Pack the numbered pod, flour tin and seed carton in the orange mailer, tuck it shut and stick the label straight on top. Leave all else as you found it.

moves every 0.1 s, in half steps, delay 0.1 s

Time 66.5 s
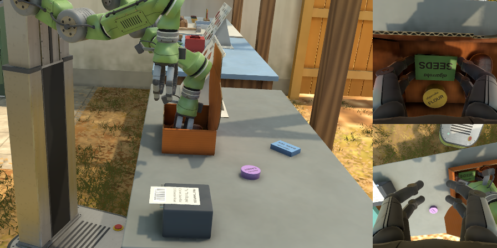C522 R490594542500600500512500599037t519474647i518527647m482527646r482473647e422553571 L503645582483599499496500600086t518553646i518451647m482451647r482552647e464559637

Rt500502500i500497500m500497500r500503500 Lt500503500r500504500
Rt500506499i500492499m500492499r500508499
Rt500512497i500484495m500484495r500516495
Rt500498501i500503501m500503501r500498501
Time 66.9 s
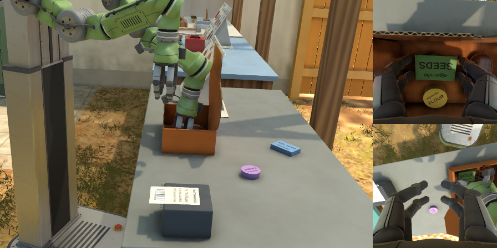C522 R490594542500600500512500599023t519480645i518519645m482519645r482481645e422553571 L503645582483599499496500600096t518556646i518444647m482445647r482556647e464559637

hold
R504496500500492500500 L499498503
R515492499501480497500 L499496503
R525490496503470496500 L499486503
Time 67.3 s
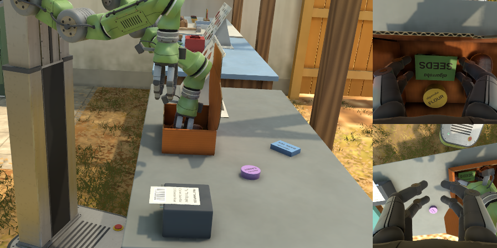C522 R491593542500600500507500600028t519477647i518522646m482522646r482479646e423553570 L503644582483599499496500600096t518556646i518444647m482444647r482556647e464559637

R528490494503464496500r500499500 L499472503
R530488493500464496500 L498454501
R530488493502462495500 L498434501
R528488494503462496500 L498422501
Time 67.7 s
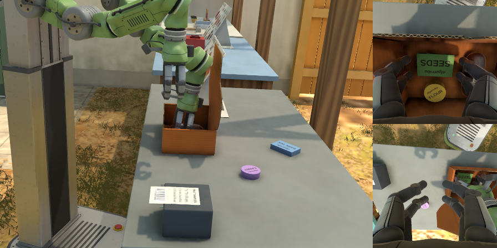C522 R498591540502600502481498598030t519477647i518523646m482523646r482478646e429550568 L503637582483599499496500600096t518556646i518444647m482444647r482556647e462557639

R528488494503462496500 L497420504
R530488493502462495500 L499428503
R531488495502464495500 L498446501
R531486495502464495500 L498464501
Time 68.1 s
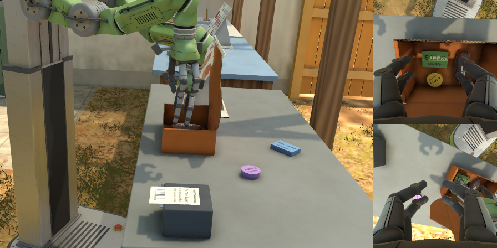C522 R505589539504600505454497589030t519477647i518523646m482523646r482477646e435546565 L503621582484599499496501600096t518556646i518444647m482444647r482556647e461553640

R530488493502462495500
R528488494502462495500 L499496503
R528488494502462495500
R530488493502462495500
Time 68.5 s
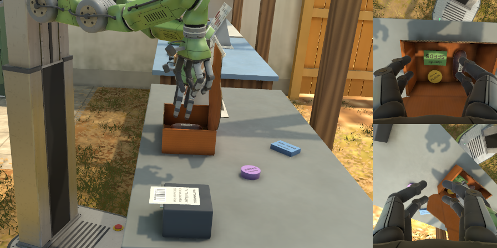C522 R511587537505600508434497575030t519477647i518523646m482523646r482477646e439543563 L503618582483599499496500600096t518556646i518444647m482444647r482556647e462552640

R530488493503464496500
R531486495503464496500
R531486495502462495500
R527488495500464496500
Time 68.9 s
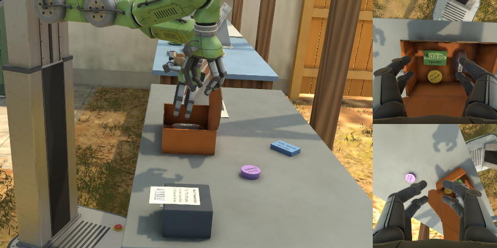C522 R519585535504599512413498550030t519477647i518523646m482523646r482477646e448537559 L503618582483599499496500600096t518556646i518444647m482444647r482556647e462552640

R526490493500466496500
R519490497503476496500
R507494501501490497500
hold
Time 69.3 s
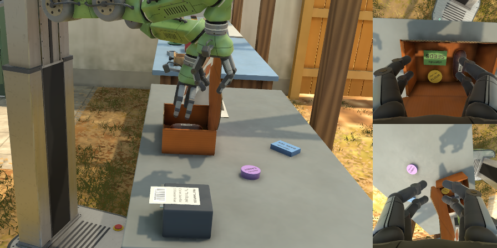C522 R524583534504599514405499530030t519477647i518523646m482523646r482477646e452534557 L503618582483599499496500600096t518556646i518444647m482444647r482556647e462552640

hold
hold
hold
hold
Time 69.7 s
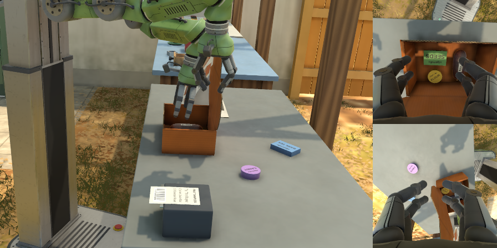C522 R524583534505599514405500530030t519477647i518523646m482523646r482477646e452534557 L503618582483599499496500600096t518556646i518444647m482444647r482556647e462552640

R498498505
R499498507
hold
hold
hold
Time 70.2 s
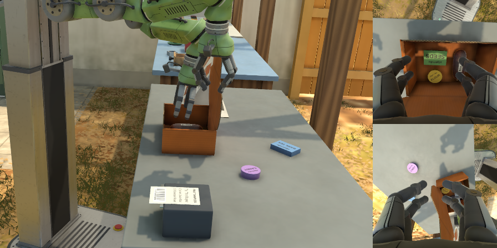C522 R524583534505599514405500531030t519477647i518523646m482523646r482477646e452534557 L503618582483599499496500600096t518556646i518444647m482444647r482556647e462552640

B499497504
B496489517
B492476534
B488465549
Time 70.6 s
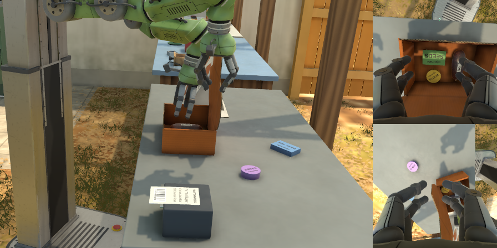C522 R527583538504599514403500526030t519477647i518523646m482523646r482477646e452534556 L503619585483598498491500600096t518556646i518444647m482444647r482556647e458552639

B486456560
B485452566
B486452566
B487457560
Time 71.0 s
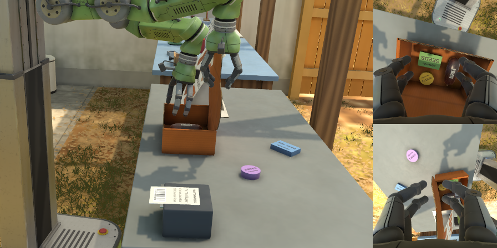C522 R530583545501599515400500507030t519477647i518523646m482523646r482477646e455534550 L498618587484599495473500596096t518556646i518444647m482444647r482556647e444552633

B489465549
R504500509 B493476535
B497488518
hold
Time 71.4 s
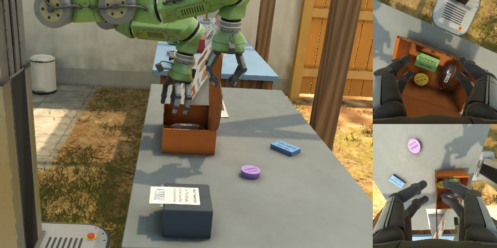C522 R533583551499599515400500496030t519477647i518523646m482523646r482477646e457534548 L496618588484599494462500593096t518556646i518444647m482444647r482556647e438552629

hold
hold
hold
hold
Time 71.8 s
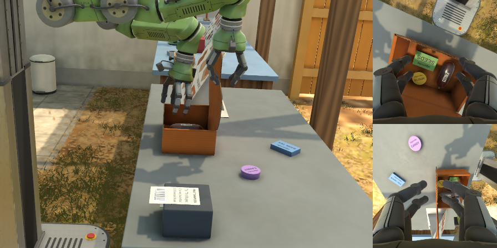C522 R533583552500599514400500496030t519477647i518523646m482523646r482477646e457534548 L497618590484598493462500593096t518556646i518444647m482444647r482556647e438552629

hold
hold
hold
hold
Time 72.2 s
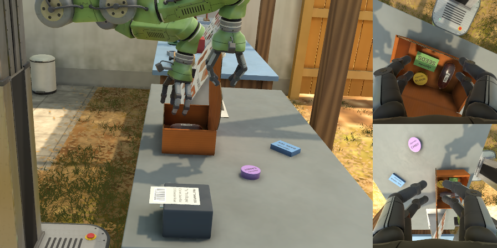C522 R533583551500599515400500496030t519477647i518523646m482523646r482477646e457534548 L496618589484599494462500593096t518556646i518444647m482444647r482556647e438552629

R495496507 L502486514498510498500t500495500m500501500
R493494507498500500500 L507472523497522496500t500489500i500506500m500506500r500494500
R493496505 L512464531497530494500t500485500i500511500m500511500r500489500
L513462535497534494500t500491500i500511500m500512500r500489500
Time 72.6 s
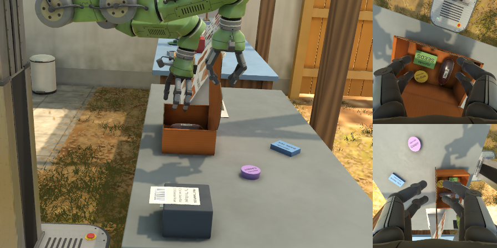C522 R532583552499599514400500496030t519477647i518523646m482523646r482477646e456534548 L498614593486599494475502597082t518546646i518449647m482449647r482551647e437551631

R498498502 L513460535497536494500t500496500i500511500m500512500r500489500
L515460536497536494500t500499500i500511500m500512500r500489500
L515460536497534494500t500498500i500512500m500512500r500488500
L513460537497534494500t500495500i500512500m500512500r500488500
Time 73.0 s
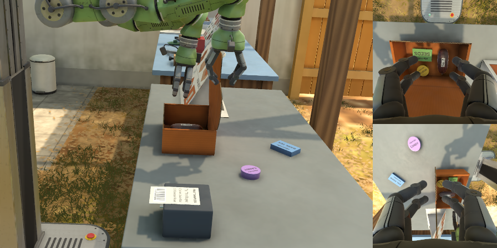C522 R532583552499599514400500496030t519477647i518523646m482523646r482477646e457534548 L502606599488599495499505600066t518542646i518460647m482462647r482540647e437550633

L513460535497534494500t500491500i500512500m500512500r500488500
L513460535497534494500t500488500i500512500m500507500r500489500
L513460535497536494500t500488500i500506500m500506500r500494500
L515458536497536494500t500495500i500502499m500502499r500498499
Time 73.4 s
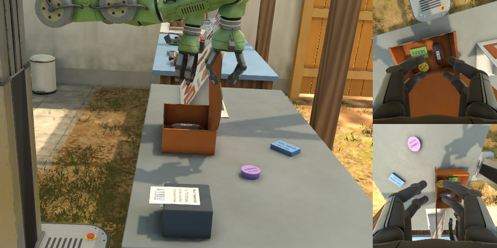C522 R532583552499599514400500496030t519477647i518523646m482523646r482477646e456534548 L505597608492600495528507596039t518530647i518475647m482474647r482525647e438547636

L515458536497534494500t500494499i500511497m500513497r500488497
L515460536497534494500t500498500i500502500m500502500r500498500
L513464535497534496500t500497499i500503499m500503499r500497499
L513462535497536494500t500490498i500511497m500511497r500489497
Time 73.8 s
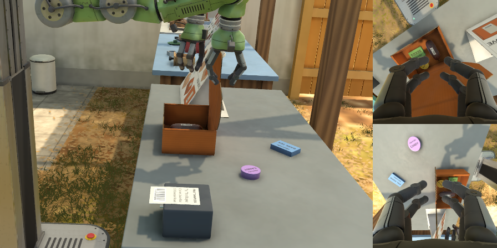C522 R532583552499599514400500496030t519477647i518523646m482523646r482477646e456534548 L509588615494600494552508585030t518525646i518479646m482480646r482521646e440544639

Re504502499 L515464534497536494500t500499500i500499500m500499500r500501500e512476512
L515466534497534494500t500496500i500506499m500506499r500494499
L515470532495534495500t500503501i500492502m500492502r500508502
L517472534495534495500t500502501
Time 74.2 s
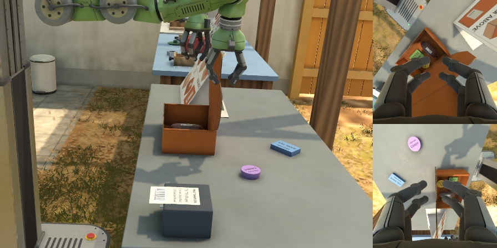C522 R532583552499599514400500496030t519477647i518523646m482523646r482477646e457534548 L513581622497600492573508568022t518521646i518483645m482484645r482516645e442541641

L519474532497534494500m500493502
L518480530497534494500i500497501
L520484529497534494500
L522488529497536494500
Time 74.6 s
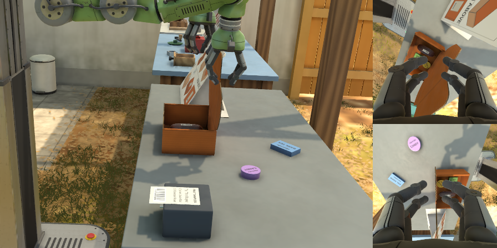C522 R532583552499599514400500496030t519477647i518523646m482523646r482477646e457534548 L518577629498600490589506546030t518523647i518477647m482477647r482522646e446539644

L522500527497536494500
L525510523497534492500
L529518522495534493500
L529524520497534494500
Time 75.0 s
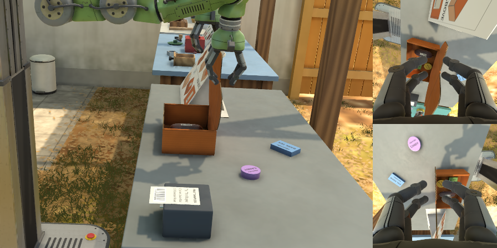C522 R532583552499599514400500496030t519477647i518523646m482523646r482477646e456534548 L524579634500599488598503521030t518523647i518477647m482477647r482523646e451541647

L525522517497528494500
L518516514497522494500
L509508507
L500502502500504498500
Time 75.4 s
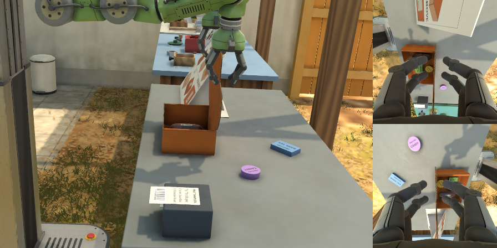C522 R533583552499599514400500496030t519477647i518523646m482523646r482477646e456534548 L529583637500599486600501505030t518523647i518477647m482477647r482523646e455544648

hold
hold
hold
hold
hold
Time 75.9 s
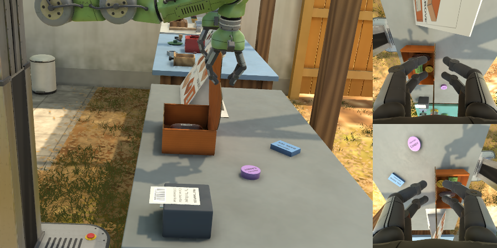C522 R532583552499599514400500496030t519477647i518523646m482523646r482477646e456534548 L529583637500599486600500504030t518523647i518477647m482477647r482523646e455544648

R498498498
hold
hold
hold
R496518503 L498518498
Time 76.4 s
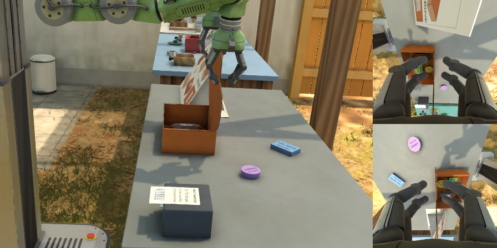C522 R532583552499599514400500496030t519477647i518523646m482523646r482477646e457534548 L529583637500599486600500504030t518523647i518477647m482477647r482523646e455544648

R497536507 L497536496
R497544508 L497544494
R499542508 L499544494
R497540507 L497540494
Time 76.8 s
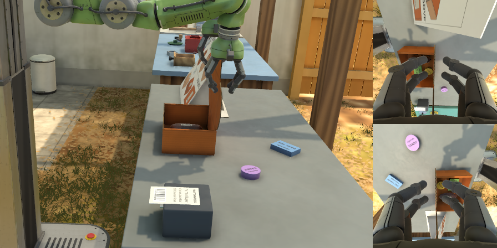C522 R532592553499599514400500496030t519477647i518523646m482523646r482477646e456539549 L529592636500599486600500504030t518523647i518477647m482477647r482523646e454549648

R497534505 L495532495
R496520503 L495518497
R496504501
hold
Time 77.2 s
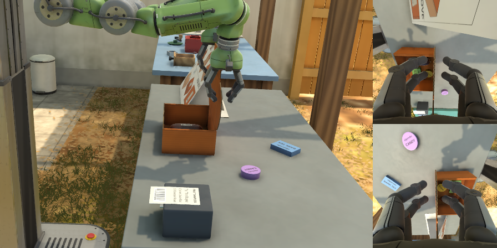C522 R532596554499599514400500496030t519477647i518523646m482523646r482477646e456542549 L529596635500599486600500504030t518523647i518477647m482477647r482523646e453552647

hold
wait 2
Rt500505500i500496500m500496500r500505500 Lt500495500i500505500m500505500r500496500
hold
Rt500505500i500496500 Lt500495500i500505500m500505500r500496500
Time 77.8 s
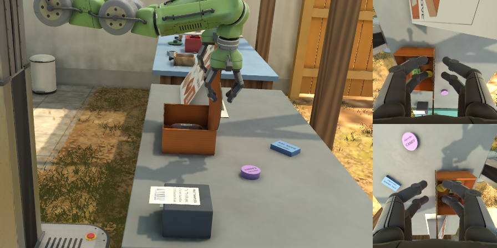C522 R532596554499599514400500496026t519479647i518522646m482522646r482479646e455542549 L529596635500599486600500504026t518521647i518479647m482479647r482521646e453552647

Rt500505500i500496500m500496500r500505500 Lt500495500i500505500m500505500r500496500
Rt500505500i500496500m500496500r500505500 Lt500495500i500505500m500505500r500496500
Rt500505500i500496500m500496500 Lt500495500i500505500m500505500r500496500
Rt500505500i500496500m500496500r500505500 Lt500495500i500505500m500505500r500496500
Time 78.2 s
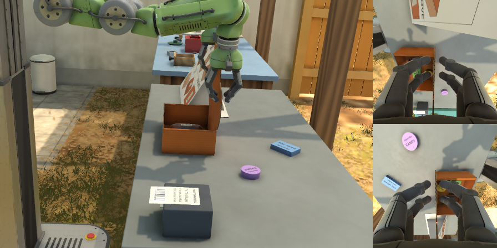C522 R532596554499599514400500496014t519486647i518516646m482516646r482486646e455542549 L529596635500599486600500504013t518514647i518485647m482486647r482516646e453552647

Rt500505500i500496500m500496500r500505500 Lt500495500i500505500m500505500r500496500
Rt500505500i500496500m500496500r500505500 Lt500495500i500505500m500505500r500496500
Rt500505500i500496500m500496500r500505500 Lt500495500i500505500m500506500r500496500
Rt500505500i500496500m500496500r500505500 Lt500495500i500505500m500506500r500496500
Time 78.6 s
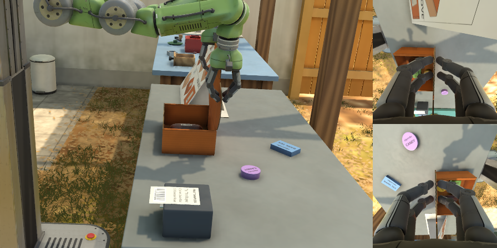C522 R532596554499599514400500496003t519492647i518512646m482512646r482491647e455542549 L529596635500599486600500504002t518508647i518490647m482491647r482512646e453552647

Ri500496500m500496500r500505500 Lt500499500i500506500m500501500r500496501
Rt499500500i500495500m500496500 Lt500500499i500501499m500500499r500496500
Rt500502499i500499499m500499499r500502499 Li500500499r500495500
Rt500506497i500493497m500494497r500507496 L498500500t500495498i500506497m500507497r500496498
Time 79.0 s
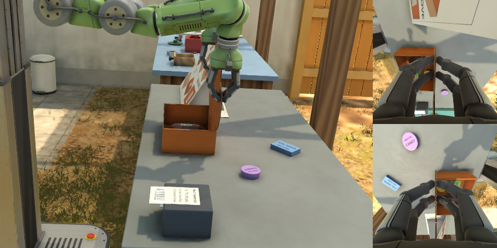C522 R532596554499599514400500496001t518493647i518510647m482510647r482493647e455542549 L529596635500599486600500504001t518509647i518492647m482491647r482508647e453551647

Rt500511495i500488494m500488494r500513493 Lt500490497i500513495m500514495r500491496
Rt500513494i500483492m500484493r500516492 Lt500487494i500520491m500520491r500486492
Lt500487494r500485492
R494498501500506500500 L494498501500494500500
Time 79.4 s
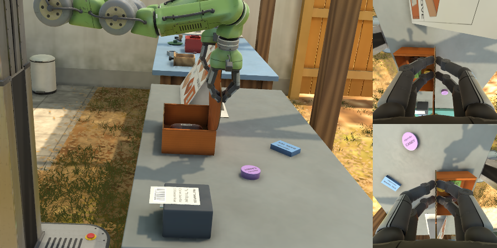C522 R532597554499599514400500496000t519496646i518510646m482509646r482495646e455542549 L529597635500599486600500504000t518507647i518493647m482493647r482507646e453552647

R490498501500518500500 L490498499500482500500
R486498502500528500500 L486498498500472500500
R484498502500534498500 L483498496500466498500
R482498503502536498500 L483498496500464498500
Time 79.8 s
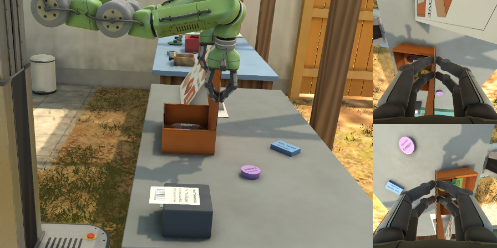C522 R531597554501599513401500511000t519496646i518509646m482509646r482495646e453544549 L527596635502599486598500519000t518507647i518493647m482493647r482507646e451552647

R482498505502536500500 L483498494500464500500
R483498506500538502500 L485498494500462500500
R485498508500538502500 L487498492500462500500
R485498508500538500500 L485500492498462500500
